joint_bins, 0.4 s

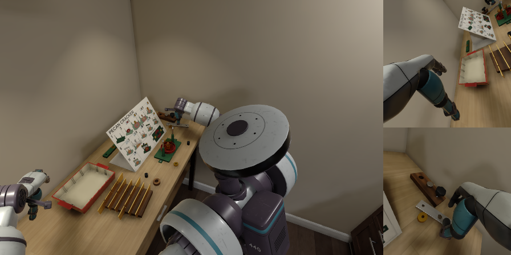R joints 76 51 -45 88 28 -87 70, 838 -491 53, 2 -4 -100, 67 -74 4, 23, tips 24 28 133, 25 88 135, 9 54 92. L joints 45 89 -7 119 86 -54 -8, 639 448 281, 27 13 -95, -80 59 -15, 119, tips 21 14 152, 30 -130 154, 6 -130 154. Torso joints 453. Base. Camera -61 406 1011, 51 -59 -63, -73 -68 6

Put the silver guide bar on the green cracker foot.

129 123 129 125 123 121 139 49 128 128 128 128 128 128 128 128 128 128 128 128 128 128 128 128 255 128 128 128 128 128 128 128 128 128 128 128 128 128
